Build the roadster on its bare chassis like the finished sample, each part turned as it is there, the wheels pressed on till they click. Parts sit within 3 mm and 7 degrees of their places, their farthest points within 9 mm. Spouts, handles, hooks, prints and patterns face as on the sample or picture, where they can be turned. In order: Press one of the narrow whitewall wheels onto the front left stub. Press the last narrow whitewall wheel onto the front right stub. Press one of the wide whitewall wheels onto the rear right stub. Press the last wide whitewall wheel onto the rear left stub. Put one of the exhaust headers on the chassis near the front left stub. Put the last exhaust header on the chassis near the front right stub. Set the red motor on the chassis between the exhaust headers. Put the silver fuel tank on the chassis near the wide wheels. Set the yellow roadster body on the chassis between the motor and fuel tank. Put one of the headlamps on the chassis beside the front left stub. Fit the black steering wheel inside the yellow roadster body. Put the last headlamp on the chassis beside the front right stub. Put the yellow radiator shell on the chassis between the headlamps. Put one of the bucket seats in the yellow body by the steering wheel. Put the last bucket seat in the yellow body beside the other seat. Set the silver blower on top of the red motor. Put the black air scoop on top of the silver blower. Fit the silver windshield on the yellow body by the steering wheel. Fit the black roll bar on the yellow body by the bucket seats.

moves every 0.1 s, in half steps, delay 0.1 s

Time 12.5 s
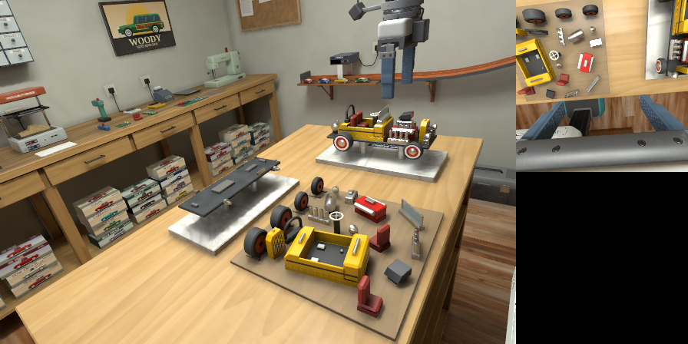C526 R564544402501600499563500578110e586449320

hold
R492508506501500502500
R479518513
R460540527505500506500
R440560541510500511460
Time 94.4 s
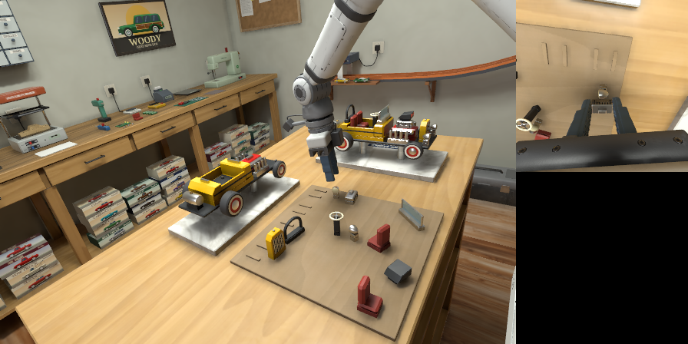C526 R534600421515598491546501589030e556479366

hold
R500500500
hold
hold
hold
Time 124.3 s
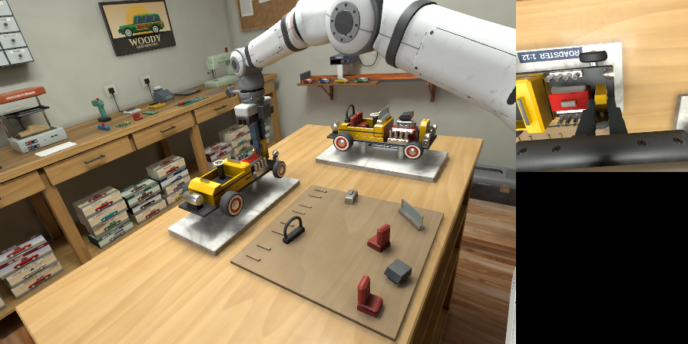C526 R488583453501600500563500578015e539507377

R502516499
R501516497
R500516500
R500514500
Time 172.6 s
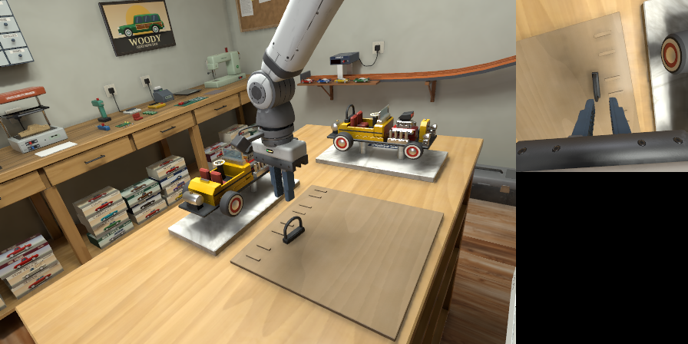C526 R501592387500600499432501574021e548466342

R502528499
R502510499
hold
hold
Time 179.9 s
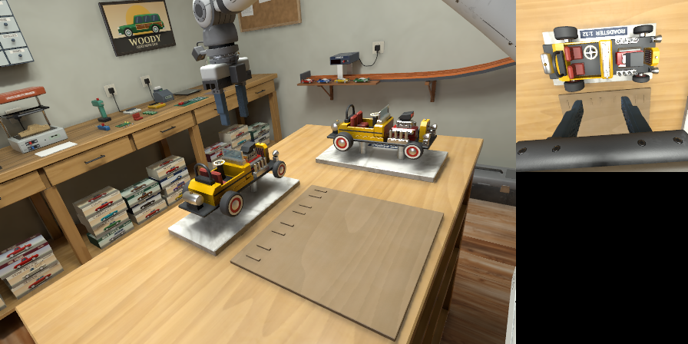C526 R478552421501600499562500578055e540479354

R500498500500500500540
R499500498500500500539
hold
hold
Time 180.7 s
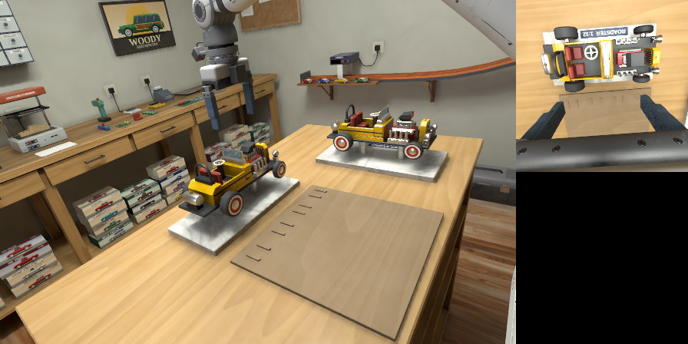C526 R478552421501600499562500578110e540479354

hold
hold
hold
hold
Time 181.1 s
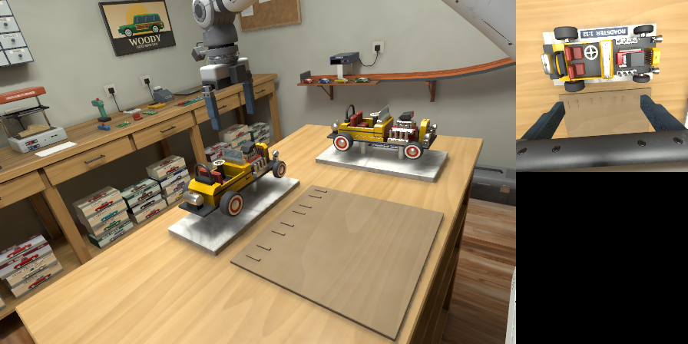C526 R478552421501600499562500578110e540479354

hold
hold
hold
hold
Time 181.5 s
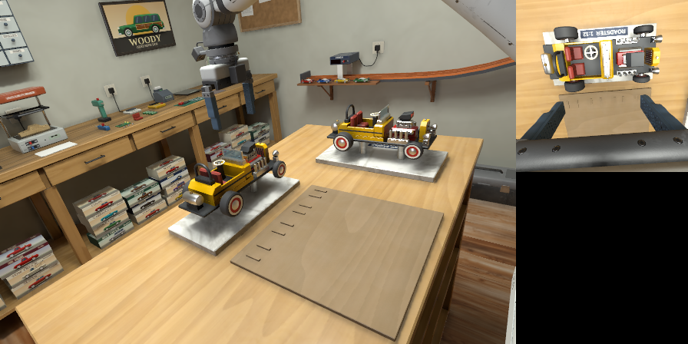C526 R478552421501600499562500578110e540479354

done
